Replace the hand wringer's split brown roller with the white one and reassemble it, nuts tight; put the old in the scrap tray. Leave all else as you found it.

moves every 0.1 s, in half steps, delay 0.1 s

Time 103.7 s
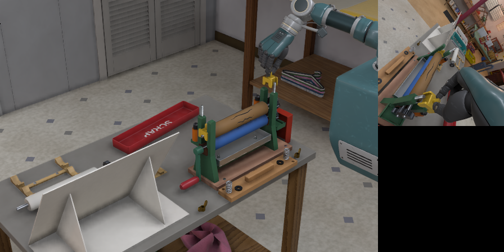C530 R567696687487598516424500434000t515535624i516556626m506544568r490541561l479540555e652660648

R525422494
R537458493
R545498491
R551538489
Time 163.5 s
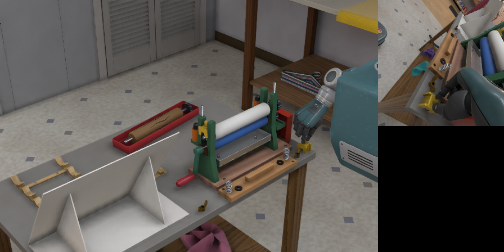C530 R600760683488598516423501436000t515535625i517555627m506544573r491540565l479539559e666672638

Rm500500497l501501498
hold
Ri500495498r499501498l500501499
hold
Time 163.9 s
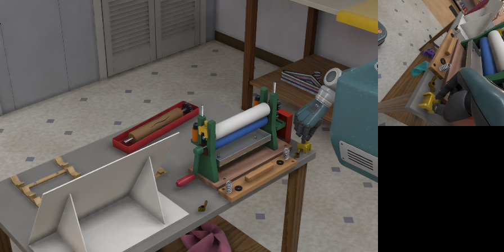C530 R600760683488598516423501436000t515534625i517555626m506544569r491540562l479540556e666672638

hold
R500488498
R500472498
R498446499
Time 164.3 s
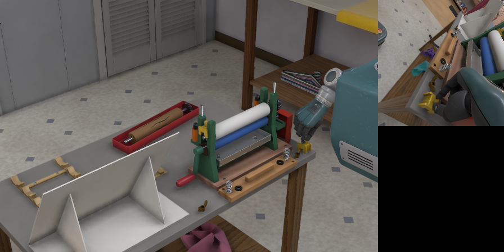C530 R600759683488598516423501436000t515534625i516555626m506544569r490541561l478541555e667672638

R493424498
R485404498
R477396500500498500500
R471392499
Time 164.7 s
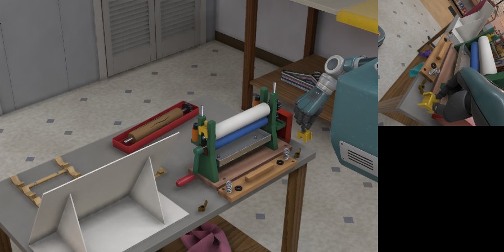C530 R598743683488598516423501436000t515534625i516555626m506544569r490541561l478541555e672664639

R467392500e497464511
R465390501
R463392501
R461394502
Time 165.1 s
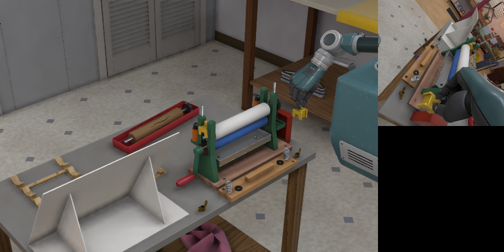C530 R591721684487598516424501436000t515534625i516555626m506544569r490541561l478541555e671657641

R459394500
R455394501
R453398502e463474518
R449404503500498500500
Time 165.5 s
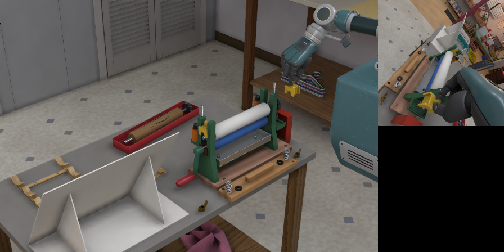C530 R584703685487598516423501436000t515534625i516555626m506544569r490541561l478541555e668654643

R447412503
R447436501
R451464502
R461506502
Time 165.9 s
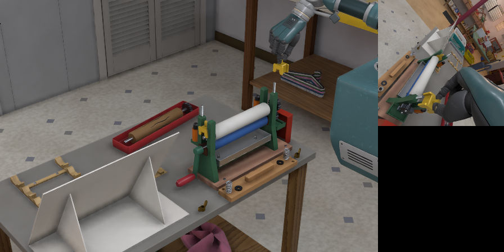C530 R572685686487598516424501435000t515534625i516555626m506544569r490541561l478541555e655649647

R473540501
R485566498
R493572498
R497558497e496518499
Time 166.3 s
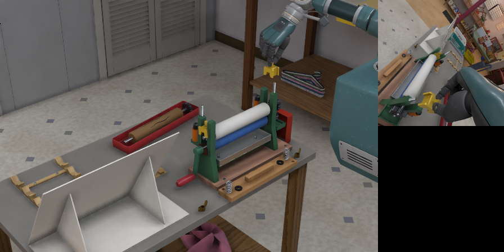C530 R567692687487598516424501435000t515534625i516555626m506544569r490541561l478541555e652652648

R499536496
R499514496
hold
hold
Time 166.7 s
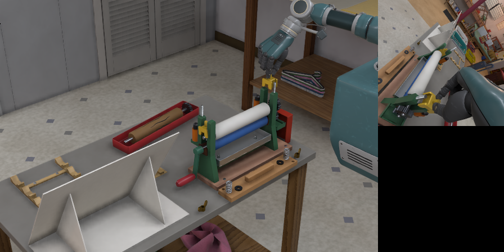C530 R567701687487598516424501435000t515534625i516555626m506544569r490541561l478541555e652654647

R499498496
hold
R499502496
R499510494
R499522494499500502500
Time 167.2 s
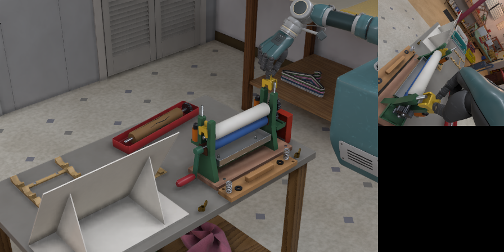C530 R567702687487598516424501435000t515534625i516555626m506544569r490541561l478541555e652655647

R500530494
R501538496
R501546496
R501550496
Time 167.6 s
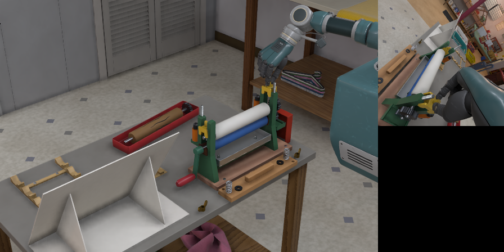C530 R567708686486598515424499435000t515534625i516555626m506544569r490541561l478541555e652657647

R501548496
R501538496
R501526496502500500500
R501514498
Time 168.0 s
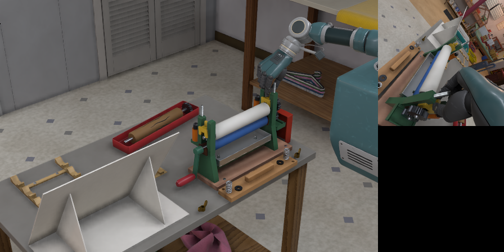C530 R567718686486598515424499435000t515534625i516555626m506544569r490541561l478541555e652661646

hold
hold
hold
R499498496
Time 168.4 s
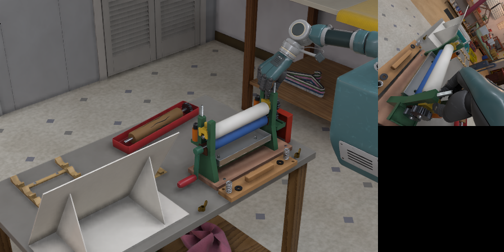C530 R567719686487598516424500435000t515534625i516555626m506544569r490541561l478541555e652662646

hold
hold
R499496496
hold
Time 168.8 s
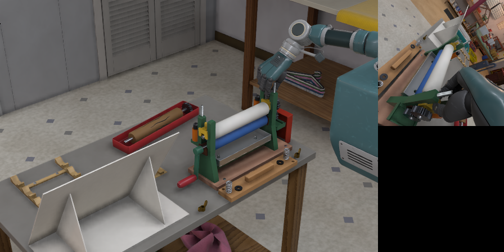C530 R567719686487598516424500435000t515534625i516555626m506544569r490541561l478541555e652662646

hold
hold
R499496496t500503499i500498499
Rt499500500i500499500
R501496496t500499500i500501500
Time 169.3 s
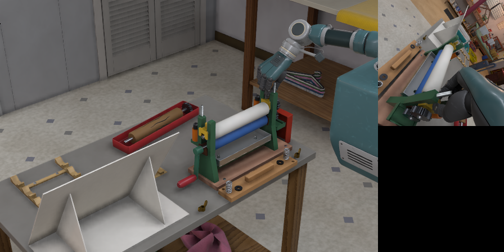C530 R567719686487598516424500435001t515534625i516556626m506544569r490541561l478541555e652662646

R501496496t500498500i500501500
R501488498t501498500i500502500
R500476498t500497500i499503500e500486502
R499452496t500494500i499509500m500500502r500500502l500500501e500476506
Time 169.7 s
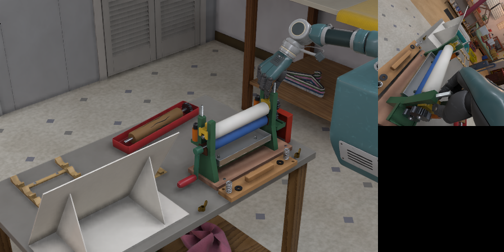C530 R567717686486598516424500435004t515532625i516557626m506544569r490541561l478541555e652661646

R499432496t500497500i499507499l500499503
R500426494m500500502r500500504
R498434490500500498500t500501500m500500502r500500502l501499503
R485454475497500497500m500500502r500500502l501500501
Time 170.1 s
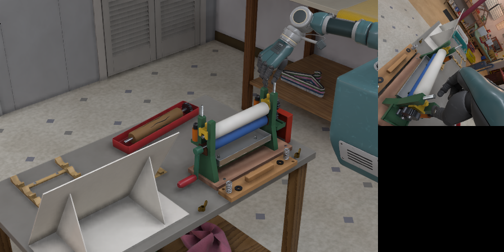C530 R567706686486598516424500435011t515528625i515564625m506544571r490541563l478540558e653657647

R473476457497500497500m500500502l501500501
R459504434495500495500m500500502r500500501
R451522420495500495500e484508502
R447542414495498495500e478514502
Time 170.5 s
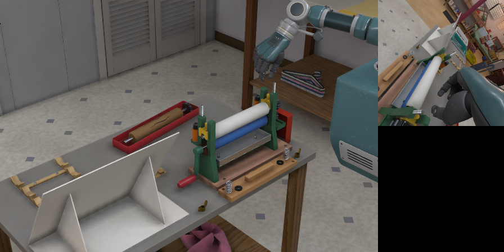C530 R562701679489598514424500435010t515529625i515565625m507544573r490540565l479539559e652655647

R448552416495498495500
R454566423494500493500
R460574434495500495500
R472574454495498495500
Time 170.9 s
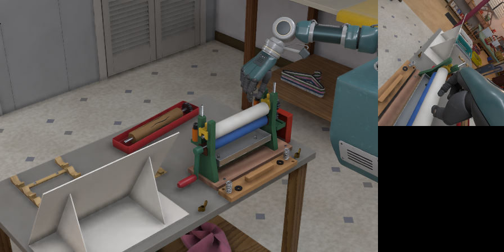C530 R552711663493599510424501435010t515529625i515565625m507544574r490540566l479539560e646659647

R485566473
R493550489498500499500
R498534499
R493516506e487504499
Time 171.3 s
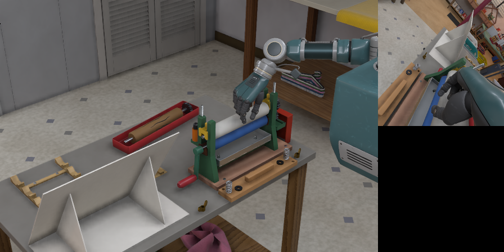C530 R548726656496600507425501434010t515529625i515565625m507544574r490540566l479539560e642666646

R488504509e480496503
R486498512e482500501
R490498509e485502500
R495498503
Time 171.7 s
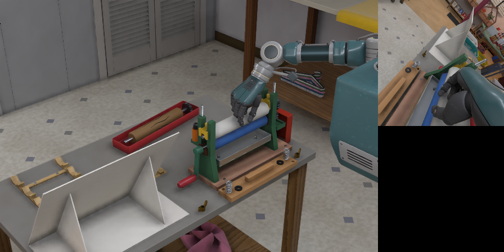C530 R545727659495600507425501434010t516529625i515565625m507544574r490540566l479539560e639666646

hold
R500500498
Rt499500499
R504496493
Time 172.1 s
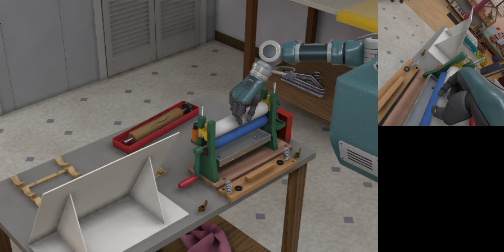C530 R545727659495600507425501434010t516529625i515565625m507544574r490540566l479539560e638666646

R507490488
R509476485
R509466487
R506472492
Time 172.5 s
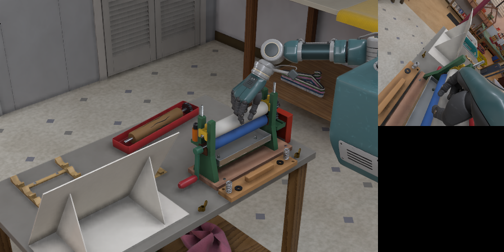C530 R546724658495600507425501434010t515529624i515565625m507544574r490540566l479539560e640665646

Rt500500501
hold
hold
hold
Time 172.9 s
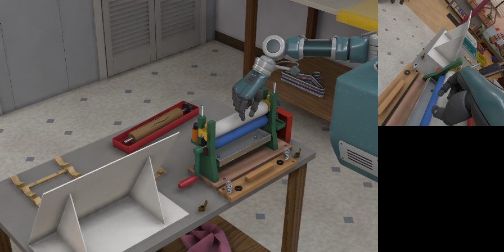C530 R547722657495600507425501434010t515529625i515565625m507544574r490540566l479539560e641664647

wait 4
Rt500499500i500502501m500500501
Rt500490501i500512502m499501511
Rt500476502i502525502m498510532
Rt500466499i505533499m497536546
Rt501469497i505527497m500558537
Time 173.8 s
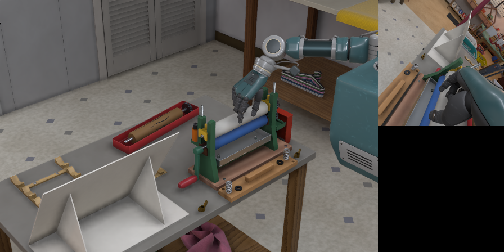C530 R547722657495600507425501434037t514513627i516584628m505548598r490540566l479539560e641664647

Ri507516496m502547517
Rm503530503
Rt500497499
Rm500505500
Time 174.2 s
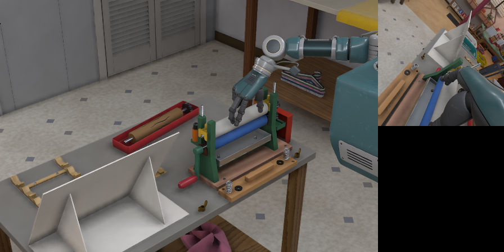C530 R547722657495600507425501434096t515489623i523602625m506604626r490540566l479539560e641664647

hold
R502494500500504500500t500504502i500502500
R507486504500510500500t500504501m500496500
R517470518500522500500i501500500
R532456535498534500500i500499500
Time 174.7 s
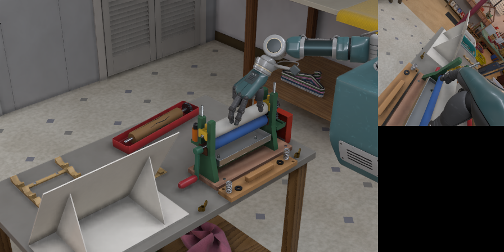C530 R548720658496600507422501438096t515491624i524603625m506604625r490540566l479539560e644662647

R544446553498548500500
R556444566496556501500
R563448577496562501500e568466491
R566458582496564501500e560466491
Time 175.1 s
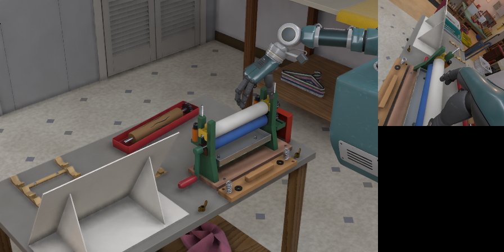C530 R556711668497600506407500463096t515492624i524602625m506602625r490540566l479539560e653658646

R567472584498564499500
R569490586496562499500
R566516582496562501500t500499500
R560546575498562500500
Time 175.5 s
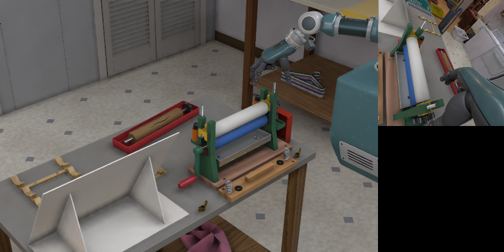C530 R570705686500600504400499506095t515492624i524602625m506602625r490540566l479539560e665653644

R548572560498564499500
R536592543498564499500
R523600525498560500500
R512596514498554500500e484524502
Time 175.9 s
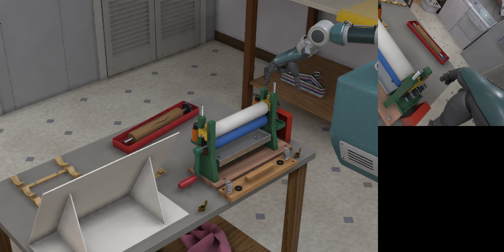C530 R580718699501600502413500549096t515491624i524602625m506602625r490540566l479539560e668655642

R505578503498542500500
R500554498500530500500
R499530496500518500500
hold
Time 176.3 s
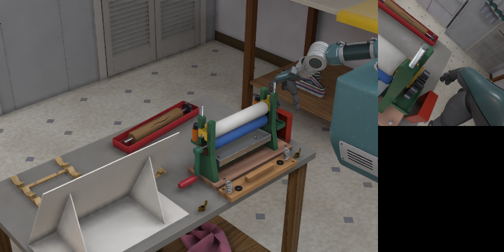C530 R582734701501600501432500573096t515491624i524602625m506602625r490540566l479539560e666659642

hold
hold
R501512496t500505500i500494500m500495500
R501526496
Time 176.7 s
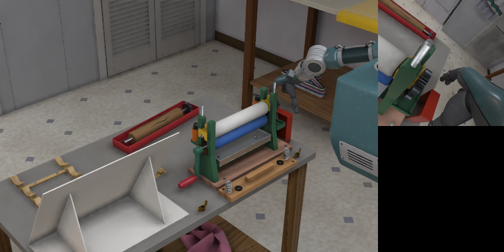C530 R582736701501600501434500575096t515491624i524602625m506602625r490540566l479539560e665660643

R500538494500498500500t499505500i500495500m500495500
R500540494t499505500i500495500m500495500
R500534494t500505500i500495500m500495500
R501522498t500505500i500495500m500495500
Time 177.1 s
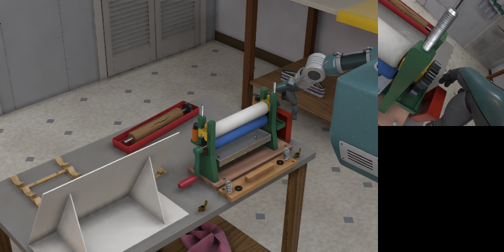C530 R583744701501600500434501575080t515499624i523593625m506595625r490540566l479539560e664663642

R500510498t500505500i500495500m500495500
Rt500505500i500495500m500495500
Rt500505500i500495500m500495500
Rt500505500i500495500m500495500
